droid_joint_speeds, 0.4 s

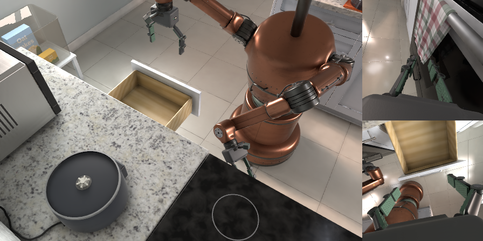R joints 163 88 -107 92 126 -115 37, 579 -411 1074, 0 0 -100, 0 -100 0, 138. L joints 128 18 -128 94 87 -89 166, 731 130 654, 36 76 -55, 92 -38 7, 40. Torso joints 115. Camera 1342 188 1817, -50 -35 -79, -56 83 -1

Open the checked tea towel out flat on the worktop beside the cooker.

[0.00, 0.00, 0.00, 0.00, 0.00, 0.00, 0.00, 0.00, -0.43, -0.43, -0.18, -0.70, -0.06, -0.26, 0.05, 0.71, 0.000]
